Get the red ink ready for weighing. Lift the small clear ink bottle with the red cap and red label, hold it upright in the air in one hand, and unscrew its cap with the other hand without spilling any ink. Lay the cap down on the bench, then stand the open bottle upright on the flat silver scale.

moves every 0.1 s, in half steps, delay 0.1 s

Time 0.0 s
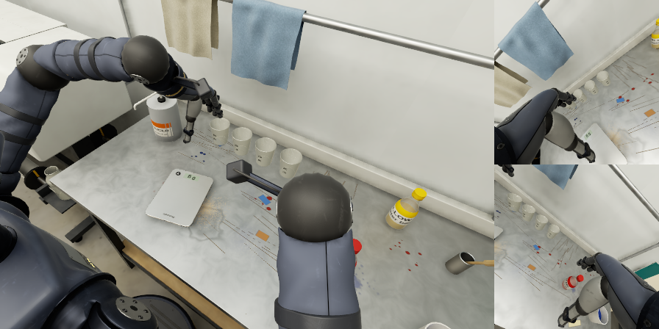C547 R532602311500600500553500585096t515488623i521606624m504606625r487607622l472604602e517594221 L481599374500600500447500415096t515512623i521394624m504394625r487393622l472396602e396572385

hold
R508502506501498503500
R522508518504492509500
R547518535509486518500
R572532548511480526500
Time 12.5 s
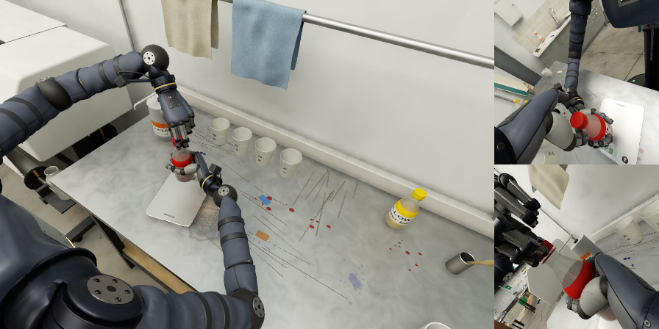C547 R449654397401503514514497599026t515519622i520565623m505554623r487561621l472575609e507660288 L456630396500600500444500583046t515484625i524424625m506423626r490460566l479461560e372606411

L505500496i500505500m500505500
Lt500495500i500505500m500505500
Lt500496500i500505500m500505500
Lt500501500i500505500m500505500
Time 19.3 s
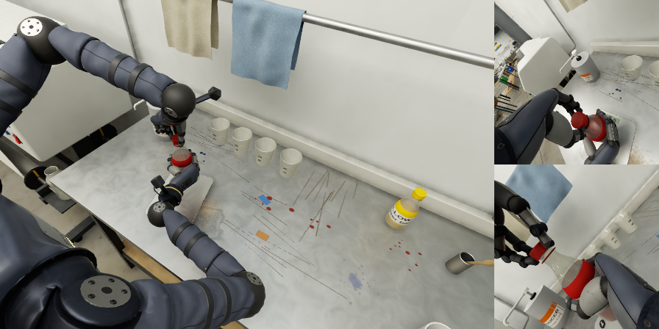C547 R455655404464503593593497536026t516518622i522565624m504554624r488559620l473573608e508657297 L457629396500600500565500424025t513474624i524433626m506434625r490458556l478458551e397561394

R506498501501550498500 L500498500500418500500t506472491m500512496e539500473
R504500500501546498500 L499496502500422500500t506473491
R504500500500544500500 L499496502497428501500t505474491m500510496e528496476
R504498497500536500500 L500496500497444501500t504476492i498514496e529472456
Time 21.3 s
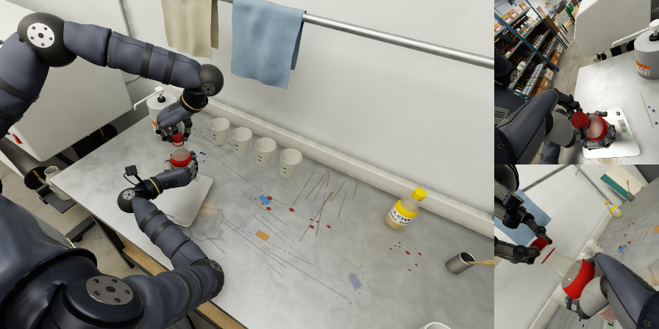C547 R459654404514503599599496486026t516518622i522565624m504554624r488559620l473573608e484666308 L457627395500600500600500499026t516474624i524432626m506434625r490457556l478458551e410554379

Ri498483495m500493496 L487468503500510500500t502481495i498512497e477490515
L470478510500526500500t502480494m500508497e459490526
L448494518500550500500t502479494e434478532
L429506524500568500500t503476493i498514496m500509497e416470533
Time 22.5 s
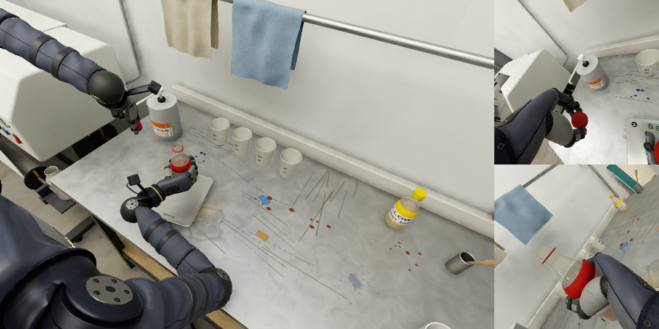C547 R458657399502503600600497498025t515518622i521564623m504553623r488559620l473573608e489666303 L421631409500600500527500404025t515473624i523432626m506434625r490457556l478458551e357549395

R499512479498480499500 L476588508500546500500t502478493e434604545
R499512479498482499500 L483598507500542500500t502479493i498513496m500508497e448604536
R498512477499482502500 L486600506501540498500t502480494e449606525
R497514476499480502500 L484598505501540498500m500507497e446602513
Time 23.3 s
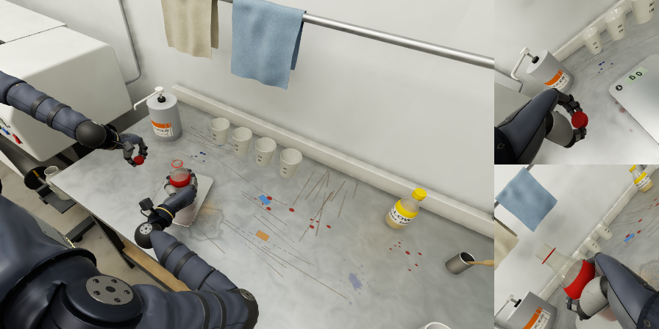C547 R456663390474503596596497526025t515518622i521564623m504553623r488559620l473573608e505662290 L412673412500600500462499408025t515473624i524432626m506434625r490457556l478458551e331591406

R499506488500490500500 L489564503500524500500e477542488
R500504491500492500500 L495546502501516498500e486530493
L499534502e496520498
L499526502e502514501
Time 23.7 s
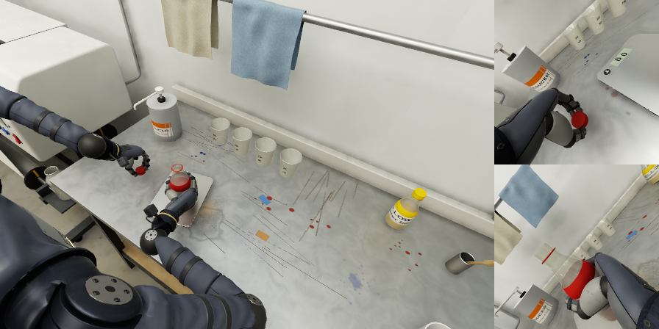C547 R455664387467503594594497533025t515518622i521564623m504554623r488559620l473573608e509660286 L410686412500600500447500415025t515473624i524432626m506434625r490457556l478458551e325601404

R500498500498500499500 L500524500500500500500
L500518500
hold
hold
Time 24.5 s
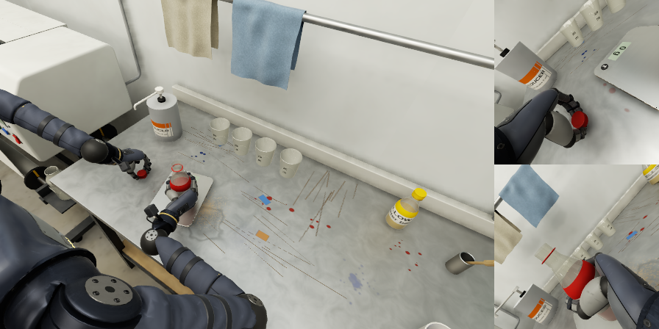C547 R455664387467504594594497534025t515518622i521564623m504554624r488559620l473573608e509660286 L410691413500600500447500415025t515473624i524432626m506434625r490457556l478458551e326604404

R499500502
hold
hold
R495504504 Lt503480494i498512497m499508497
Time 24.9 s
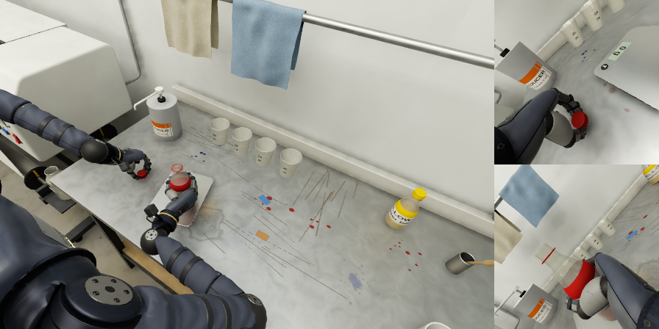C547 R455664388467504594594497534025t515518622i521564623m504554624r488559620l473573608e509660286 L410691413500600500447500415025t515473624i524432626m506434625r490457556l478458551e326604404

R489508508 Lt501492498i499505499m500503499
R486510511500498500500 Lt500501500i500499500m500499500
R485512512 Lt500502500i500498500m501498500
R484514514498496499500 Lt500502500i500496500m500497500
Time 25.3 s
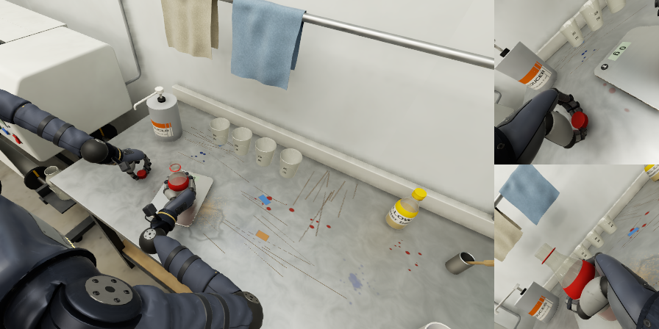C547 R453666389466503594594497534025t515518622i521564623m504554624r488559620l473573608e507661288 L410691413500600500447500415028t515475624i524432626m506433625r490457556l478458551e326604404

R484514514 L500500500t500503500i500496500m500496500
R485512512500498500500 L500486500t500510500i500489500m500489500r500502503l500501503
R486510509500498500500 L500470500t500519500i500479499m500483500r500501503
R491508504 L498456499t500523500i500476500m500477500r500502507l501502506
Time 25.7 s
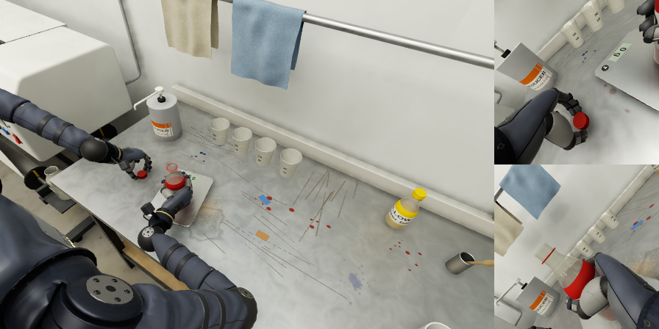C547 R449669392464503593593497536025t515518622i521564623m504554624r488559620l473573608e504663290 L410689413500600500447500415042t515481624i524424626m506425625r490458557l478459552e326603404

R495508502 L496444500t500525499i500476499m500475500r500501504l500501503
R497508501 L487434503t501520498i500484499m500479500l500500503
R500508500 L478428507r500500502l500500502e459468475
R498508499 L473422509e456466471
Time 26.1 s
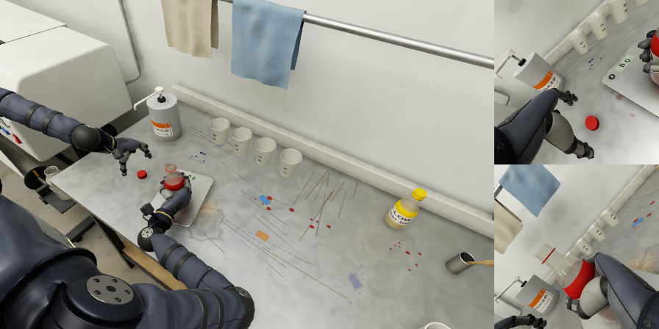C547 R448671393464503593593497537025t515518622i521564623m504554624r488559620l473573608e502663291 L408676413500600500447500415096t515510623i524395625m507396626r490459562l478460557e321599401

R498508499 L471418508t500501500r500500502
L474424507r500500502l500500501
R501502498 L478438507
L486456506
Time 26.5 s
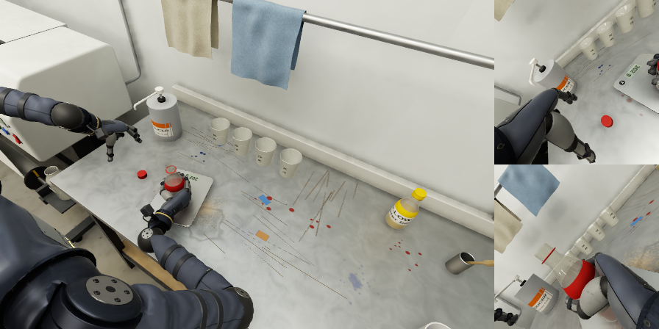C547 R448672393464503593593497537025t516519622i521564623m504554624r488559620l473574608e502664291 L403660415500600500447500415096t515513623i524395624m506394626r490459564l478460558e310593394

L491472504r500501501
L495486502l501501501
hold
hold
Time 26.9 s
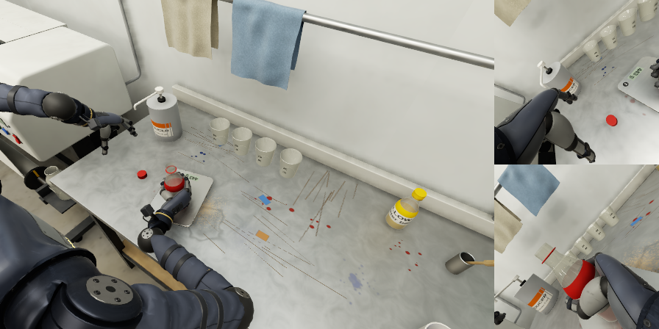C547 R448673393464503593593497537025t516519622i521564623m504554624r488559620l473573608e502664291 L400653416500600500447500415096t515512623i524395624m506394626r490460566l478461559e307593391

hold
hold
hold
L501500503
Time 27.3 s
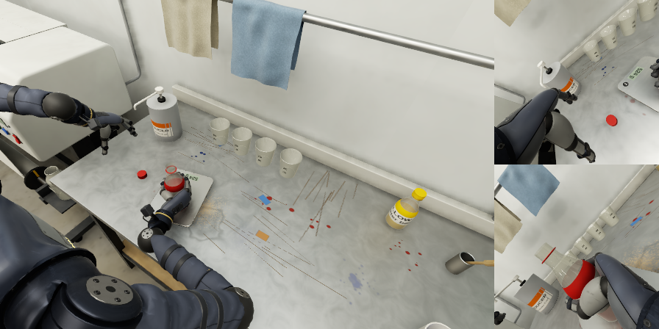C547 R448673393464503593593497537025t516519622i521564623m504554624r488559620l473573608e502664291 L400653416500600500447500415096t515512623i524395624m506394626r490460566l479461560e307593391

hold
hold
hold
Rt500522496i499492498m500496498r500498499l500499500
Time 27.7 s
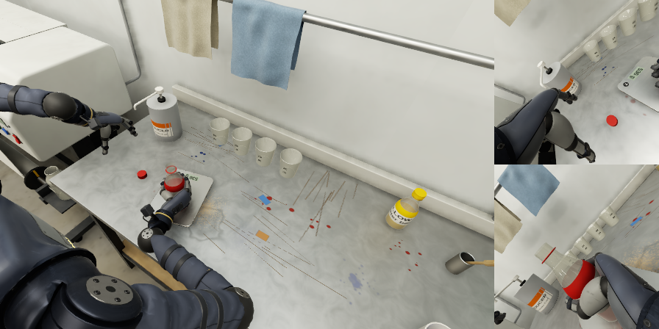C547 R448673393464503593593497537025t516519622i521564623m504554624r488559620l473573608e502664291 L400653416500600500447500415096t515512623i524395624m506394626r490460566l479461560e307593391

Rt501500500i500499500m500499500r500499500l500500501
Rt500499500i500501500m500502500r500502500l500502500
R500502500t500499500i500502500m500503500r500503500l500503500
Rt499498500i500503500m500504500r500504500l500504500
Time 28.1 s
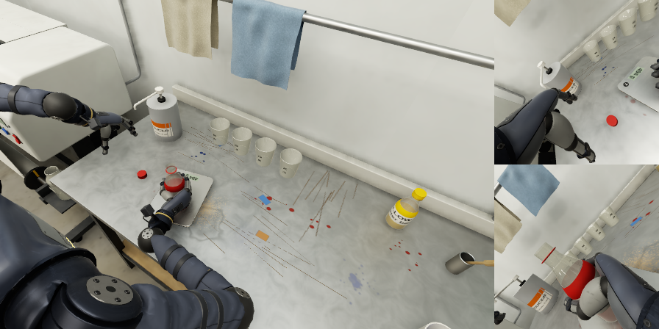C547 R448673393464504593593497537031t517515622i521566623m504555624r488560620l473575609e502664291 L400653416500600500447500415096t515512623i524395624m506394626r490460566l479461560e307593391

Rt499494501i500509501m500513501r500511501l500507500
Rt498485501i500521501m500526501r500518502l500514500
Rt499476500i500533500m500532501r500525502l500516498
Rt499478499i500530499m500533501r500531501l500517495 L500500500
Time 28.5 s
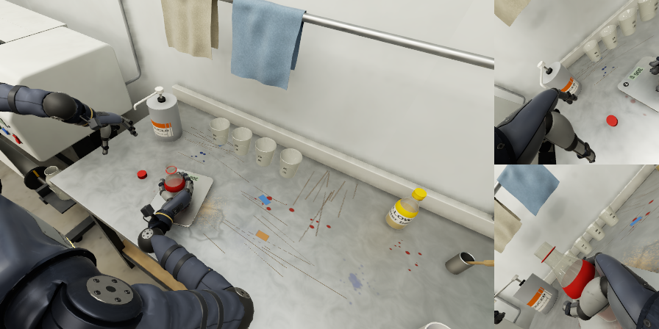C547 R448673393464504593593497537058t515505624i521582625m504574625r488575622l473588609e502664291 L400653416500600500447500415096t515512623i524395624m506394626r490460566l479461560e307593391

Rt500487499i500518499m500526500 L500500500
Rt500496500i500505500r500514499l499510495
Rr500508499
hold
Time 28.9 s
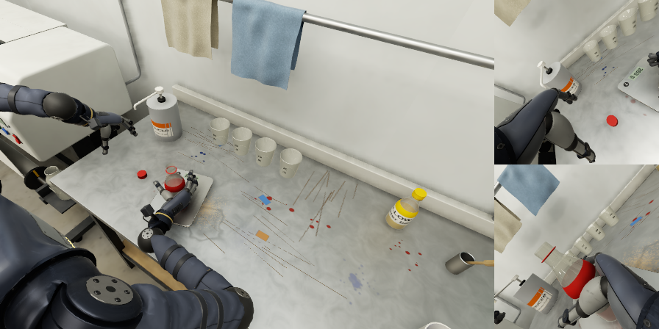C547 R448673393464504593593497537096t515487623i522606624m504605625r488602622l472603603e502664291 L400653416500600500447500415096t515512623i524395624m506394626r490460566l479461560e307593391

hold
R504500493
R509498478i500501500
R514496464e523490476
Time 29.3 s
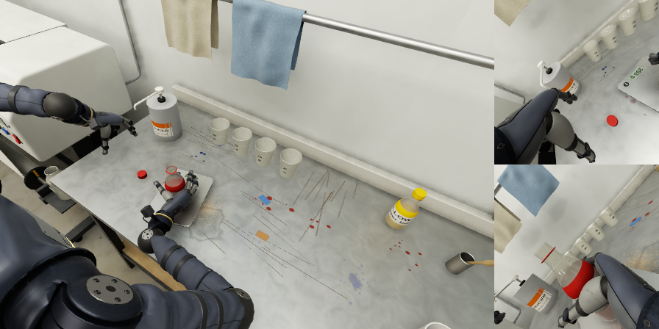C547 R449673392464504593593497536096t515487623i521605624m504606625r488606622l472605602e502664290 L400654416500600500447500415096t515512623i524395624m506394626r490460566l479461560e307593391

R517494457
R519494454
R517494453
R517488455
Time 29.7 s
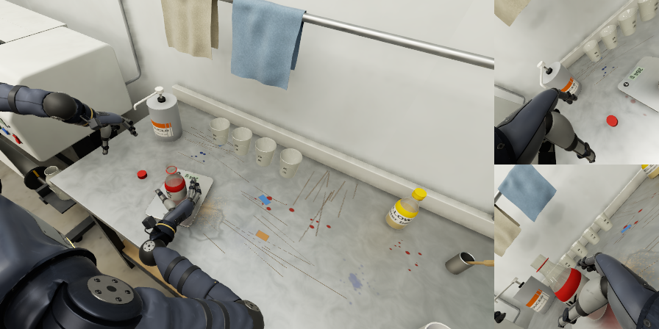C547 R452672382464504593593497536096t515488623i521605625m504606625r488606622l472605602e507662283 L400653416500600500447500415096t515512623i524395624m506394626r490460566l479461560e307593391

R518482455
R518470455
R518454451e533472465
R518446451
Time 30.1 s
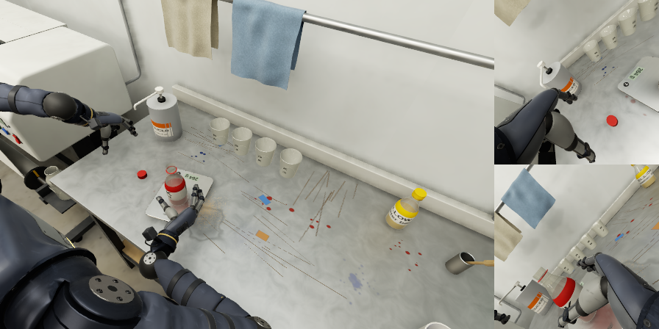C547 R456666372464504593593497536096t515488623i521605625m504606625r488606622l472605602e512659274 L400654416500600500447500415096t515512623i524395624m506394626r490460566l479461560e307593391

R518448455
R516456465
R510468476
R505482487
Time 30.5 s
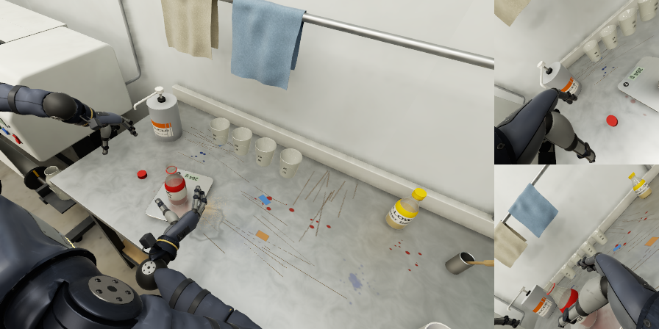C547 R460656363464504593593497537096t515488623i521605625m504606625r488606622l472605602e519652267 L400653416500600500447500415096t515512623i524395624m506394626r490460566l479461560e307593391

hold
hold
hold
R501500498
hold
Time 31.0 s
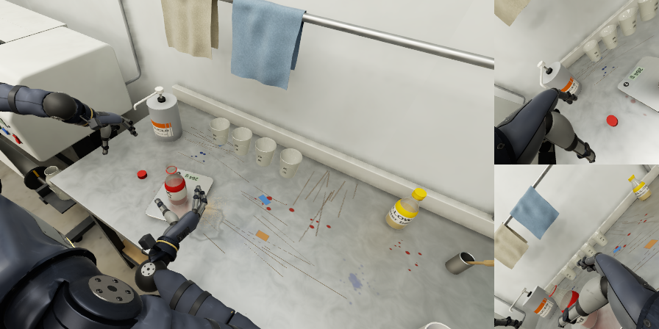C547 R460654362464504593593497537096t515488623i521605625m504606625r488606622l472605602e520651266 L400653416500600500447500415096t515512623i524395624m506394626r490460566l479461560e307593391

R500500500
hold
hold
hold
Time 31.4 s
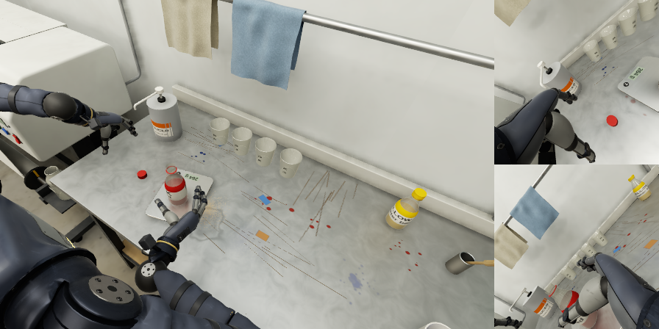C547 R460654362464504593593497537096t515488623i521605625m504606625r488606622l472605602e520651265 L400653416500600500447500415096t515512623i524395624m506394626r490460566l479461560e307593391

hold
hold
hold
hold
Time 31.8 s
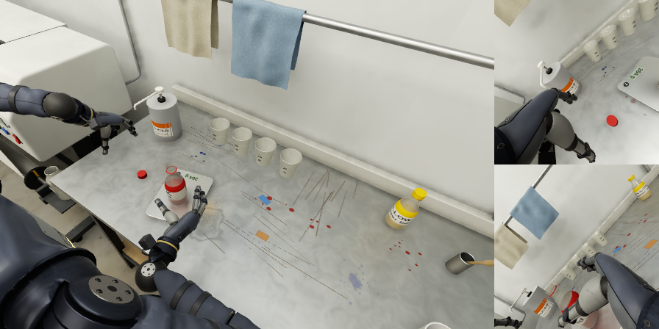C547 R460654362464504593593497537096t515488623i521605625m504606625r488606622l472605602e520651265 L400653416500600500447500415096t515512623i524395624m506394626r490460566l479461560e307593391

done
